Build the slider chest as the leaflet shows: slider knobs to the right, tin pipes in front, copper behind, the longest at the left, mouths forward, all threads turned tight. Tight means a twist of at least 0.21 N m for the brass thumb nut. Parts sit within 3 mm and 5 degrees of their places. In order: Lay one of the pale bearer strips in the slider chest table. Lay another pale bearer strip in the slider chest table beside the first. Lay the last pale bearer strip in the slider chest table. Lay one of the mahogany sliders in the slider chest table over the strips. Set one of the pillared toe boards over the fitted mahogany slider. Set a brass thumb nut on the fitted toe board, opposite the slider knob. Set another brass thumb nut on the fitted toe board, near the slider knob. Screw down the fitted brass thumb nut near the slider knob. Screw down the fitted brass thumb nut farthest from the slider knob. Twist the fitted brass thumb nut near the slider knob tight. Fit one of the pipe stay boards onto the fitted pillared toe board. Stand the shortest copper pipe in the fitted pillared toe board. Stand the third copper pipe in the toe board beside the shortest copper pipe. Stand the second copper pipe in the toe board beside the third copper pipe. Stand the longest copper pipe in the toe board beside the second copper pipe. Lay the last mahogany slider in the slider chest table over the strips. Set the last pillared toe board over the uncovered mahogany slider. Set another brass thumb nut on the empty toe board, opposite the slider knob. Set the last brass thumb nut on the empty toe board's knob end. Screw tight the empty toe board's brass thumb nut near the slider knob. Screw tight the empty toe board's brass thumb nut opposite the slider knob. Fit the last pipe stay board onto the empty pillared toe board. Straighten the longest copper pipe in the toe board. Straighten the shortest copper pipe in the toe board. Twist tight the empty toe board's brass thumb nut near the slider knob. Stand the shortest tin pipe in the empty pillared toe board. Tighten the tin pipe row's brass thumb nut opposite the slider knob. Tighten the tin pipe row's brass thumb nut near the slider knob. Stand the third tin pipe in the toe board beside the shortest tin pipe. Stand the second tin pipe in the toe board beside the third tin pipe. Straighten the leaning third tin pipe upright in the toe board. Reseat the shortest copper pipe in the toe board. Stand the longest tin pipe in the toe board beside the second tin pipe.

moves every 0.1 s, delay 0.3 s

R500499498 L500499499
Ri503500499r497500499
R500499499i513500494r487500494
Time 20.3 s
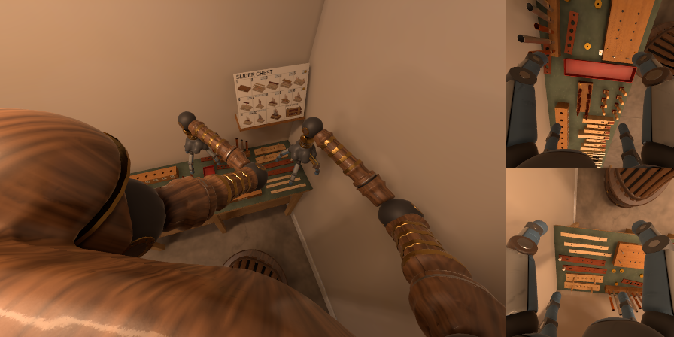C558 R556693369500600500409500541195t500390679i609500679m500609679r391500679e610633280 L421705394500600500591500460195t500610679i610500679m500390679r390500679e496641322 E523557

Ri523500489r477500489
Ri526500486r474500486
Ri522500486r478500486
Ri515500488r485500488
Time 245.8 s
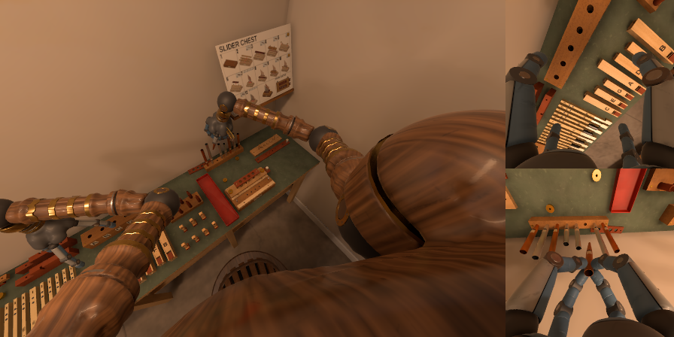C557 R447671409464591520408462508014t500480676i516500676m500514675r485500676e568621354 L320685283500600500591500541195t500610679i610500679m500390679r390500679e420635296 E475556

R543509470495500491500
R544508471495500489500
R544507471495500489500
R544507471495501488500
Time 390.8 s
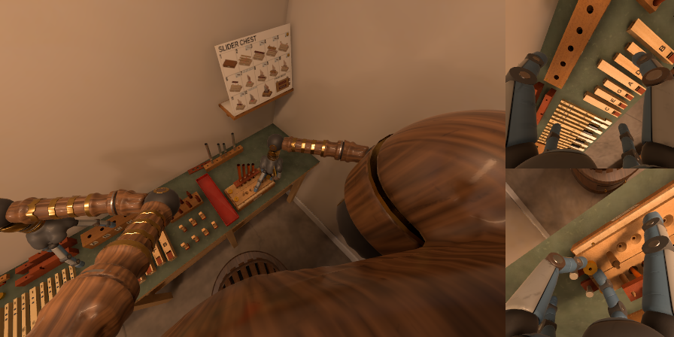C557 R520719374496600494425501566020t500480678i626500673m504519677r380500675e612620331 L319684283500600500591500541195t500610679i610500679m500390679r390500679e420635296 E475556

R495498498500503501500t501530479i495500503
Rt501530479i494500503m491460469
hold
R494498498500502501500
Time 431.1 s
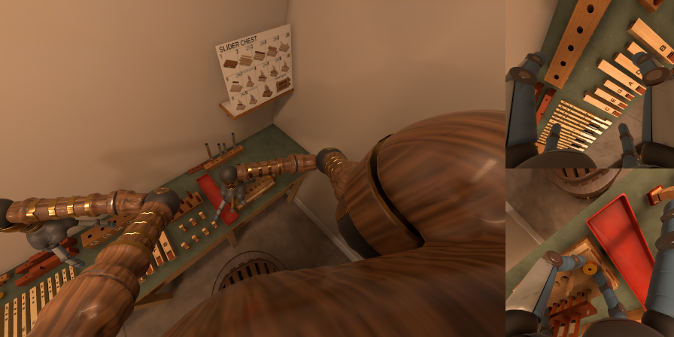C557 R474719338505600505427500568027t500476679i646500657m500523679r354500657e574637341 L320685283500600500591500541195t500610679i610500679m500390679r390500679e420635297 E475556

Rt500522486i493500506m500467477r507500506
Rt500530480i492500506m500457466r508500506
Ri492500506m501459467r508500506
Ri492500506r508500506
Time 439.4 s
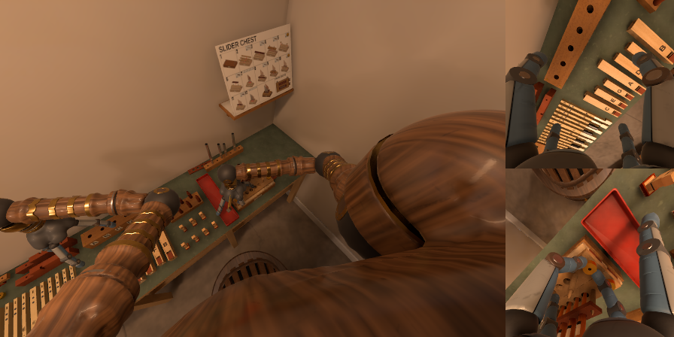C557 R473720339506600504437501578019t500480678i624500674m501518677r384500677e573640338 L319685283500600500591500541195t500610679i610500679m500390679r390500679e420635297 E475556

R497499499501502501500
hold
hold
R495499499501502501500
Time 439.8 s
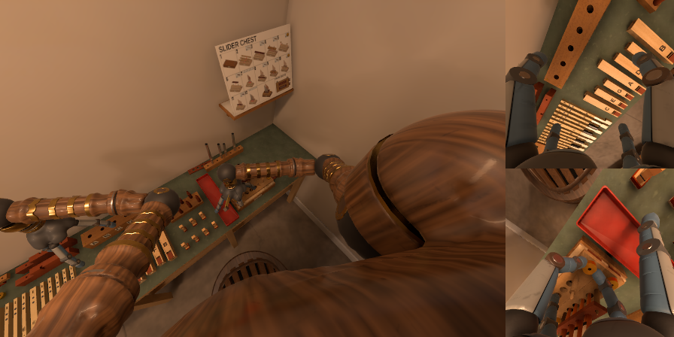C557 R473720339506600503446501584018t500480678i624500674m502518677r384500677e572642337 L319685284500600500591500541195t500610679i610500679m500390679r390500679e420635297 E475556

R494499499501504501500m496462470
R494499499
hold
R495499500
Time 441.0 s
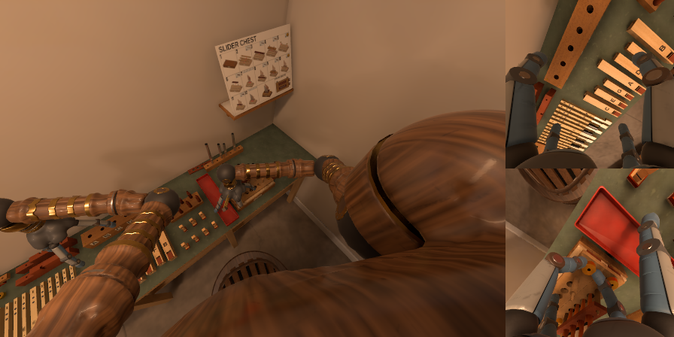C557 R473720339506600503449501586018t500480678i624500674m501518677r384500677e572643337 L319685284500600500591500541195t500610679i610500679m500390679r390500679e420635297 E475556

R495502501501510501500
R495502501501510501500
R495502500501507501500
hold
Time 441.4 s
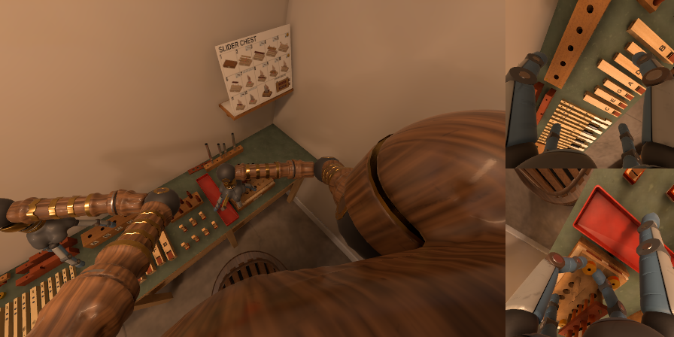C557 R473720339507600502455501589018t500480678i624500674m503518677r384500677e572644335 L319685284500600500591500541195t500610679i610500679m500390679r390500679e420635297 E475556

R494502500
hold
hold
R493502499502503502500
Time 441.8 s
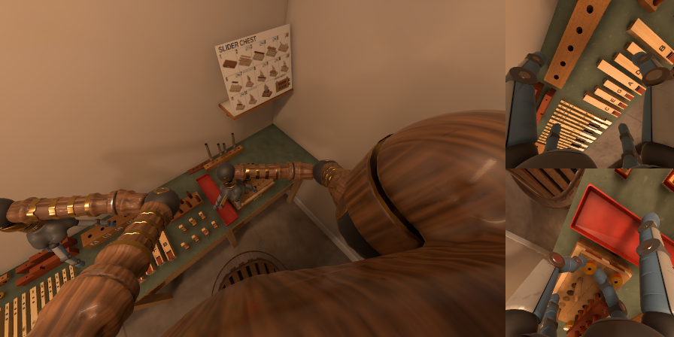C557 R473720339508600501463502593018t500479678i624500674m505517677r384500677e571646333 L319685284500600500591500541195t500610679i610500679m500390679r390500679e420635297 E475556

R492502499502505502500
hold
R492502499501502502500
hold
hold
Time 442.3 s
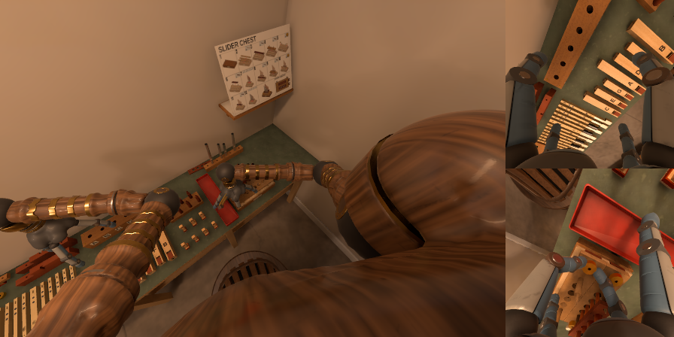C557 R473720339508600502466501594018t500479678i624500674m506517677r384500677e571646333 L319685284500600500591500541195t500610679i610500679m500390679r390500679e419635297 E475556

R490502499
R489502498
hold
hold
R494501499t500525485i504500498m497469478
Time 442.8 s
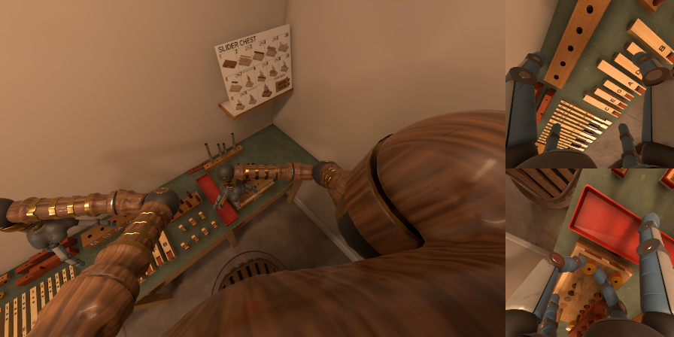C557 R472720339508600501466502594018t500479678i624500674m505517677r384500677e570646333 L319684284500600500591500541195t500610679i610500679m500390679r390500679e419635297 E475556

R497500498t500509496i501500499m499489494
R499499498t500499500i501500500m500501500
R500497498t500499500i499500501
R500494498501498501500t500498499i496500503m500501499
R502491499501495500500t500499499m500502499
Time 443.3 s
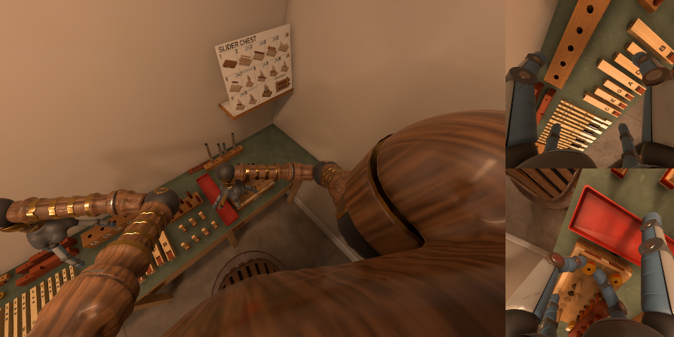C557 R473720339507600501466501594019t500478679i626500673m504517677r384500677e571647332 L319685284500600500591500541195t500610679i610500679m500390679r390500679e420635297 E475556

R502493499500490500500t500497499i502500499m499505500r496500498
R501498499500485500500t500498500i509500494r490500495e500487513
R501500499500484500500i513500492m497505501r483500491
R501499499500484500500i517500488m497503501r481500489
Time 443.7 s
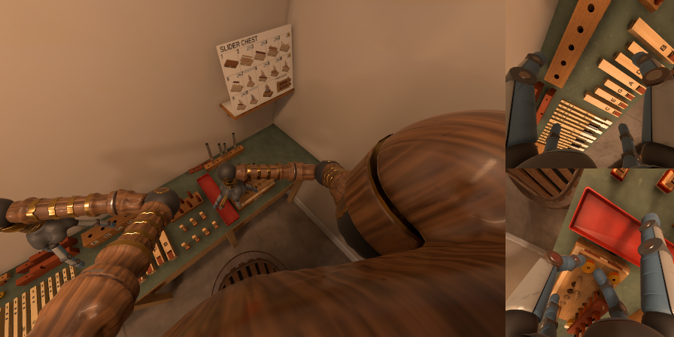C557 R474717338506600503463500593024t500476679i622500675m504519677r384500677e574645333 L320685283500600500591500541195t500610679i610500679m500390679r390500679e421635297 E475556

R501499499500484500500i511500492m497503501r484500489
R501500499500484500500i507500495m499502501r489500491
R500503499500488500500i506500494
R501506499500493500500i507500494m500501501r496500496
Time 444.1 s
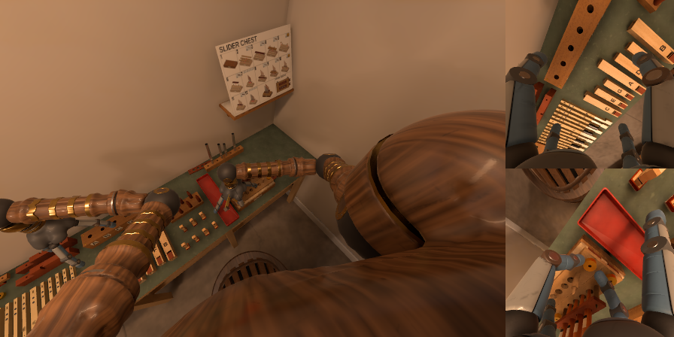C557 R474717338506600504442500582031t500473679i632500669m502525678r369500669e574640338 L320685283500600500591500541195t500610679i610500679m500390679r390500679e420635297 E475556

R501505499i505500496r495500496
R501501500500499500500
Ri504500496
Rr495500496
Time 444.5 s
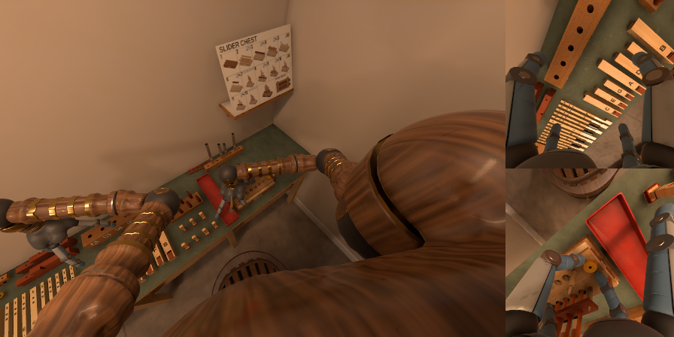C557 R474718338505600505429500571033t500473679i639500664m500526678r363500665e574637341 L320685283500600500591500541195t500610679i610500679m500390679r390500679e420635297 E475556

R500500499r495500496
Rr495500496
R500500499
R500501499
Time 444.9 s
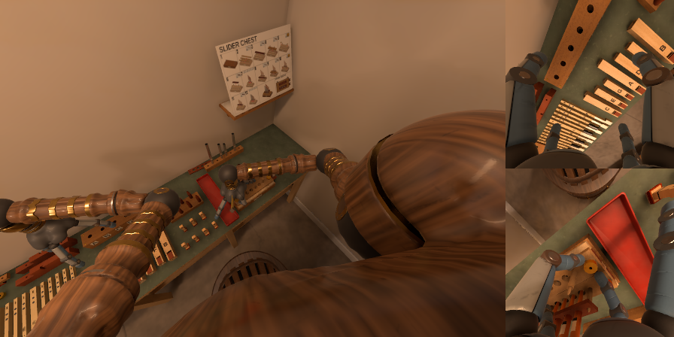C557 R474719339505600505428500569034t500473679i645500659m500527679r359500662e574637341 L320685283500600500591500541195t500610679i610500679m500390679r390500679e420635297 E475556

hold
Rr499500499
R500499499
hold
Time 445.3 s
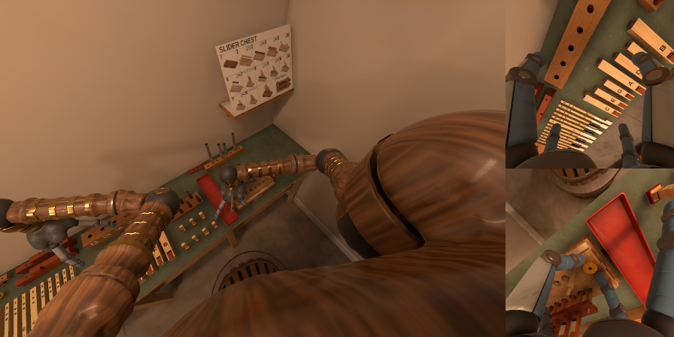C557 R474719338505600505428500569034t500473679i646500657m500527679r355500659e574637341 L320685283500600500591500541195t500610679i610500679m500390679r390500679e420635297 E475556

Rt500505500m500495500
hold
Rm500494500
Rt500499500m500494500
Rt500499500m500494500
Rt500502500m500498499
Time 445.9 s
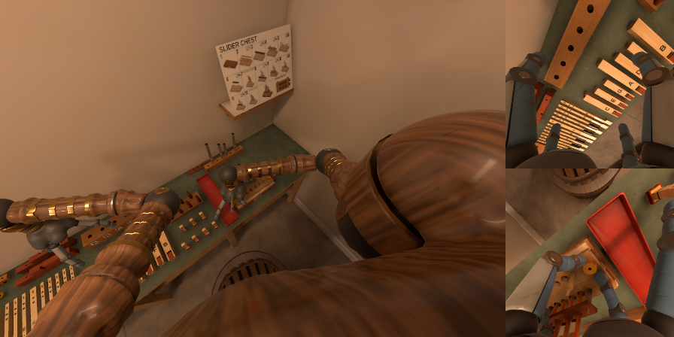C557 R474719338505600505428500569028t500477679i646500657m500524679r354500658e574637341 L320685283500600500591500541195t500610679i610500679m500390679r390500679e420635297 E475556

Rt500514494i496500503m500482489r504500503
Rt500525485i493500506m500467476r507500506
Rt500531478i492500506m500457465r508500506
Rt500530479i492500506m500458466r508500506
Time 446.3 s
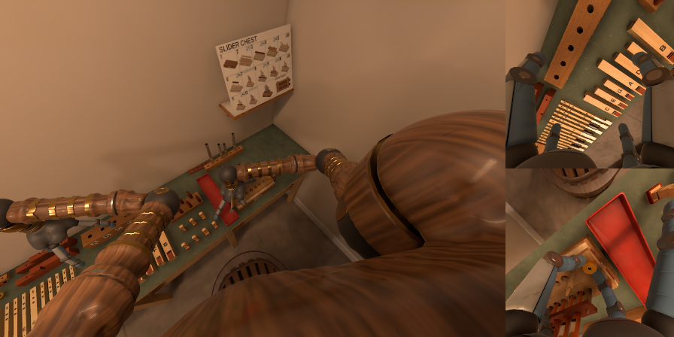C557 R474719338505600505428500569024t500476679i646500657m500520680r354500658e574637341 L320685283500600500591500541195t500610679i610500679m500390679r390500679e420635297 E475556

Ri492500506m501457466r508500506
Ri492500505r508500505
Ri492500505r508500505
Ri492500505r508500505
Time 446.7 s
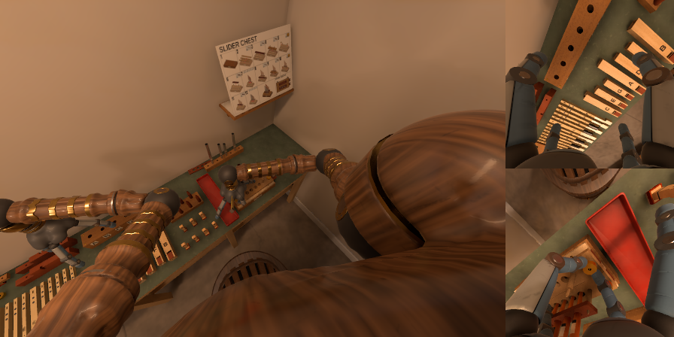C557 R474720338505600505428500569019t500480678i638500664m500519678r362500664e574638341 L320685283500600500591500541195t500610679i610500679m500390679r390500679e420635297 E475556

Ri492500505r508500505
Ri492500504m501458467r508500505
Ri492500504r509500504
R501497500i493500504r507500503
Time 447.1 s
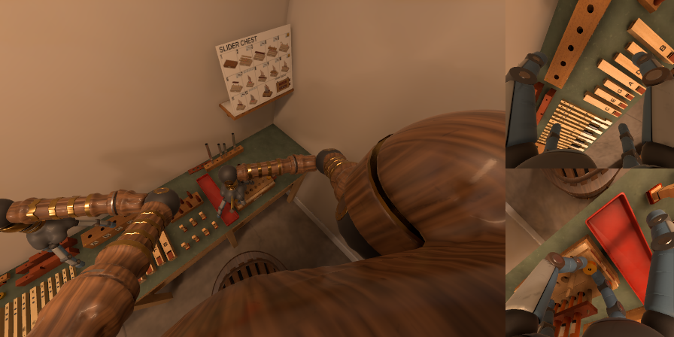C557 R474720338505600505428500569019t500480678i628500670m500519678r372500670e574638341 L320685283500600500591500541195t500610679i610500679m500390679r390500679e420635297 E475556

Rr506500502
hold
hold
R500498500
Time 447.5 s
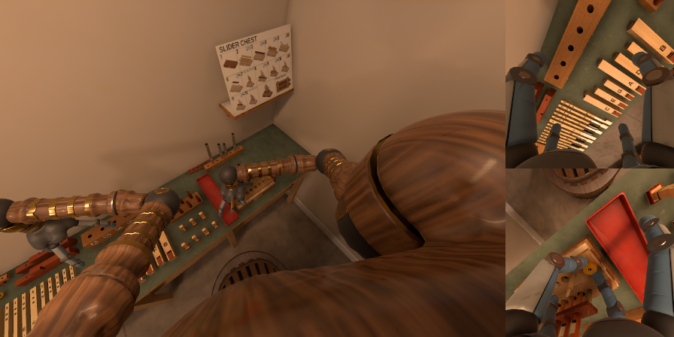C557 R474720338505600505428500569019t500480678i619500675m500519678r382500676e574638341 L320685283500600500591500541195t500610679i610500679m500390679r390500679e420635297 E475556

R499499501500500500500
R498500501500503500500
R497500501500505500500
R497500500500507501500e497504498
R497500500500509501500
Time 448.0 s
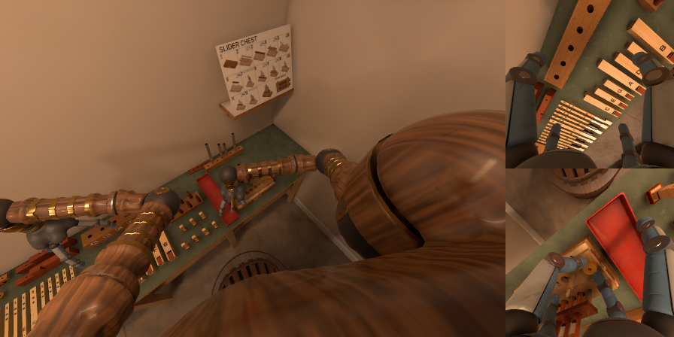C557 R474720338505600505428500570019t500480678i617500677m500518678r385500677e574638341 L320685283500600500591500541195t500610679i610500679m500390679r390500679e420635297 E475556

R497500499500510501500t500531479i499500500m500460469
R496500499501510500500
R496500499501507500500
Rm497461469
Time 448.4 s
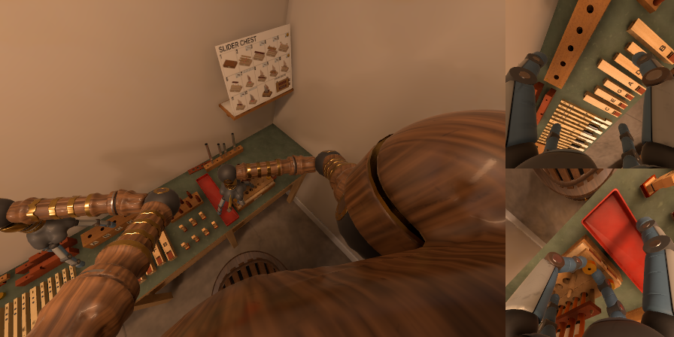C557 R473720339506600504436501577019t500479678i617500677m502517678r385500677e573639339 L319685284500600500591500541195t500610679i610500679m500390679r390500679e420635297 E475556

hold
hold
R498499498t500517491m498478487
R499498498t500501500m500499500
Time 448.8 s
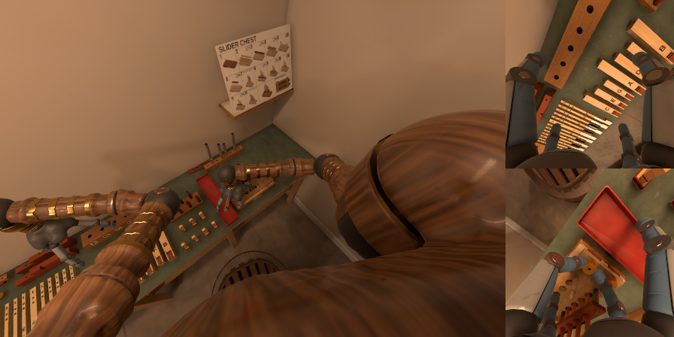C557 R473720339507600504444501583018t500479678i615500677m503517677r385500677e572641337 L319685284500600500591500541195t500610679i610500679m500390679r390500679e420635297 E475556

R500497498500500501500t500499500m500501500
R501496498500499501500t500499499m500501499
R501495498500495501500t500499499m500501499
R501494499500491500500t500498499i502500499m500502499r498500499
R502496500500487500500t500496500i504500498m500505500r496500498
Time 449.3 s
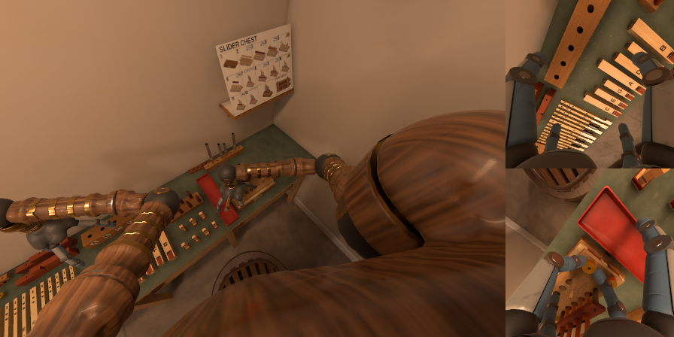C557 R474719339506600504444500583023t500476679i615500677m503519679r385500677e573641337 L320685283500600500591500541195t500610679i610500679m500390679r390500679e420635297 E475556

R501499500500486500500t500498500i508500496m499505500r491500496
R501503499500491500500i515500492m498505501r482500490
R501505498i517500490r483500490
Ri516500490m498502501r485500491
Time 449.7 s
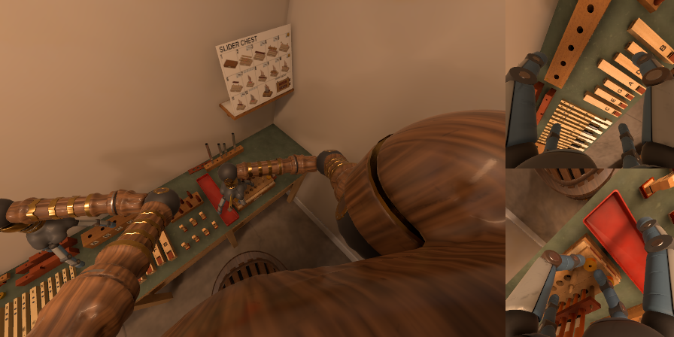C557 R474717339505600505432500573029t500474678i618500676m503522678r383500675e574638340 L320685283500600500591500541195t500610679i610500679m500390679r390500679e420635297 E475556

R500501499i513500490r489500493
Ri511500492r491500493
Rr494500494
Ri504500497r496500496
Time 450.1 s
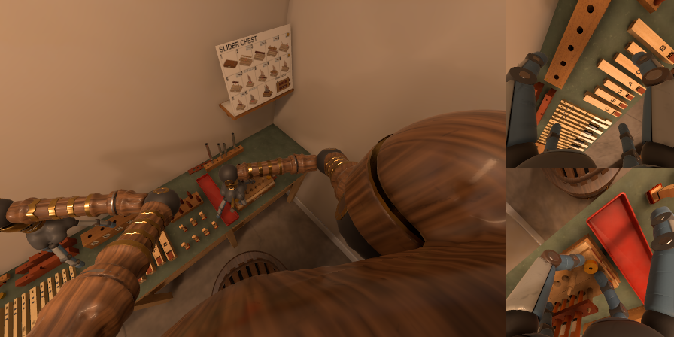C557 R474719339505600505428500569033t500474678i636500665m501526678r363500665e574637341 L320685283500600500591500541195t500610679i610500679m500390679r390500679e420635297 E475556

Ri501500499r497500497
Rr498500499
hold
R501500499i502500498
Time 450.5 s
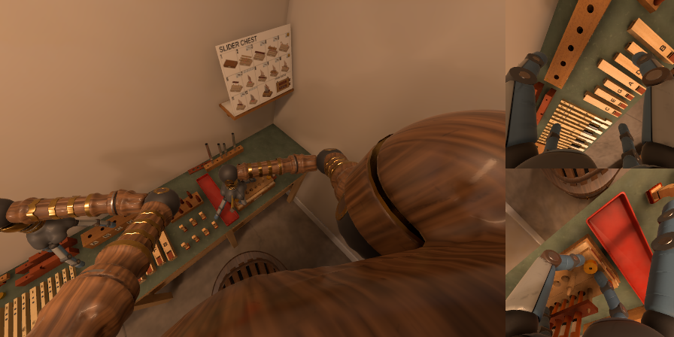C557 R474719339505600505428500569033t500474678i645500659m501526679r355500658e574637341 L320685283500600500591500541195t500610679i610500679m500390679r390500679e420635297 E475556

hold
hold
Ri503500497
Rt500504500i502500498m499495500
hold
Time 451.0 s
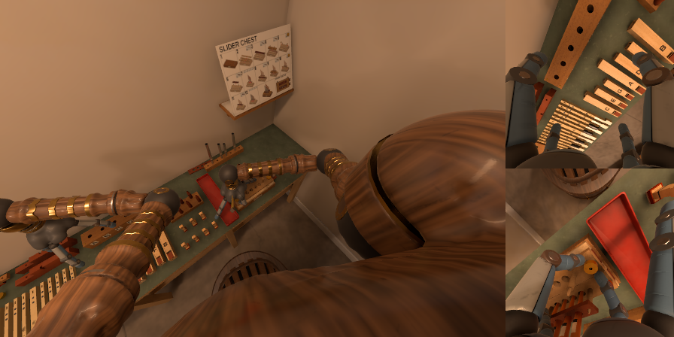C557 R474719339505600505428500569033t500474678i644500660m501526679r354500658e574637340 L320685283500600500591500541195t500610679i610500679m500390679r390500679e420635297 E475556

Rt500504500m500495500
Rt500504500i503500497m500495500
Rt500502500m500495500
Rt500505498i503500497m500492496
Rt500516490i500500499m500475484r503500503
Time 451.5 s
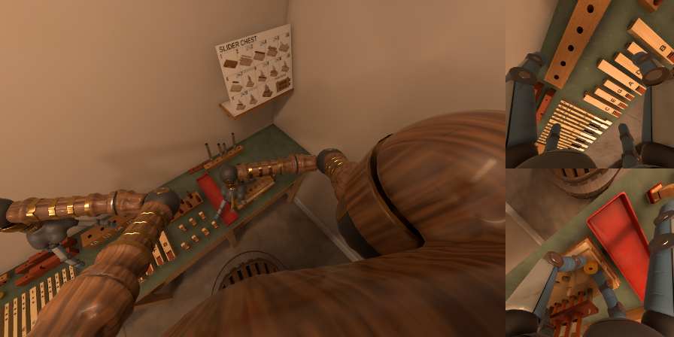C557 R474719339505600505428500569025t500477679i643500661m500522679r354500658e574637340 L320685283500600500591500541195t500610679i610500679m500390679r390500679e420635297 E475556

R500500499t500527482i496500503m500461470r507500506
Rt500530479i494500505m500458466r509500507
Ri494500504r508500506
Ri496500503r508500506
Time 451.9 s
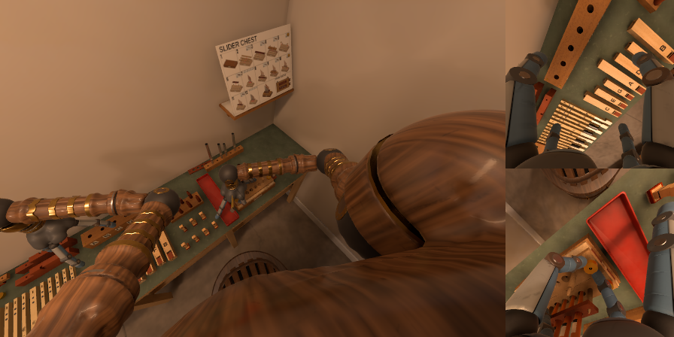C557 R474719339505600505428500569021t500479678i641500662m500520679r354500658e574637341 L320685283500600500591500541195t500610679i610500679m500390679r390500679e420635297 E475556

Ri496500503m502459467r508500505
Ri494500504r508500505
Ri497500502r508500505
Rr508500505
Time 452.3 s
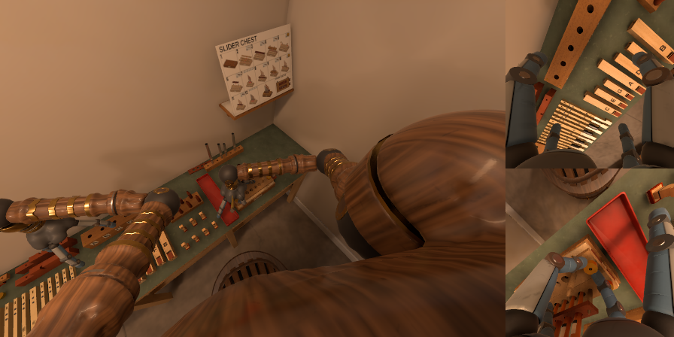C557 R474720339505600505428500569019t500480677i633500668m499519678r365500667e574637340 L320685283500600500591500541195t500610679i610500679m500390679r390500679e420635297 E475556

R500498499i499500500r508500505
Rr507500504
Ri498500501
Ri495500503
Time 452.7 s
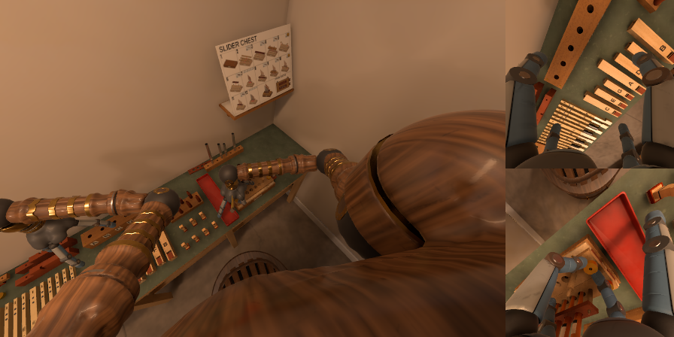C557 R474720339505600505428500570019t500480677i629500671m499519678r375500673e574637340 L320685283500600500591500541195t500610679i610500679m500390679r390500679e420635297 E475556

hold
R500497499
R499497500500501500500
R498497500500502500500
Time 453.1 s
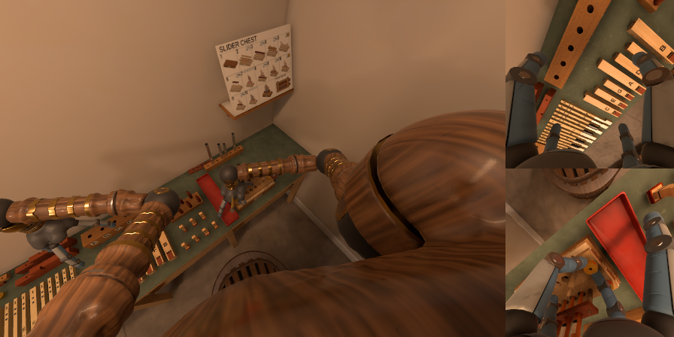C557 R474719338505600505428500570019t500480677i625500673m499519678r381500676e574637340 L320685283500600500591500541195t500610679i610500679m500390679r390500679e420635297 E475556

R497497500500505500500e495500501
R496497500500507500500
R496497499501509501500
R496497499501509501500
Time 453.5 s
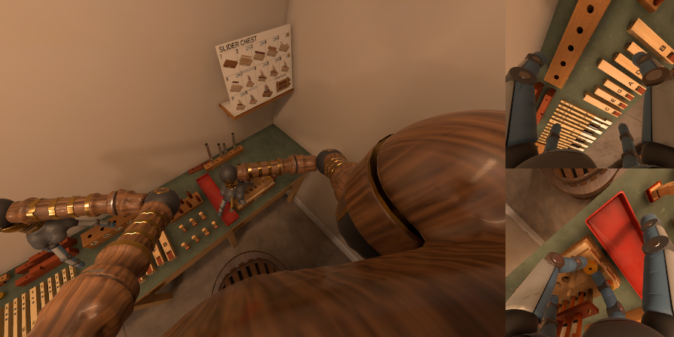C557 R474719339505600504430500571019t500480678i623500675m499518678r381500676e574638340 L320685283500600500591500541195t500610679i610500679m500390679r390500679e420635297 E475556

Ri499500500m500460469r501500500
hold
hold
R496498499i497500501m499460469r503500501
